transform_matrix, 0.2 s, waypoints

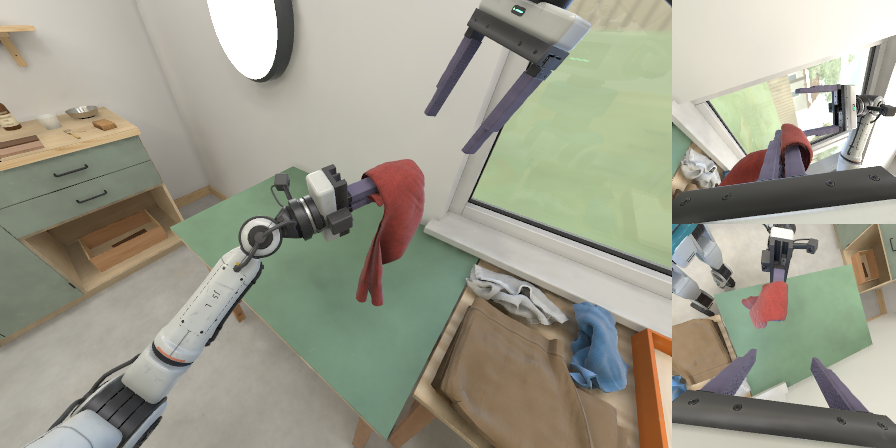R 577 -198 482, 15 29 -95, 90 36 25, 100. L 530 -116 411, 41 -90 17, -23 7 97, 4. Base. Head 0 41. Camera 154 0 629, 75 0 -66, 0 -100 0
right matrix: -0.415 0.897 0.149 0.577 0.886 0.362 0.288 -0.198 0.204 0.252 -0.946 0.482; gripper: 0.100
left matrix: 0.882 -0.232 0.411 0.530 0.437 0.074 -0.896 -0.116 0.178 0.970 0.167 0.411; gripper: 0.004
base: 0.000 0.000 0.000
head: 0.001 0.720

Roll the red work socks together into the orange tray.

left matrix: 0.909 -0.075 0.410 0.534 0.416 0.104 -0.903 -0.110 0.026 0.992 0.126 0.404; gripper: 0.000
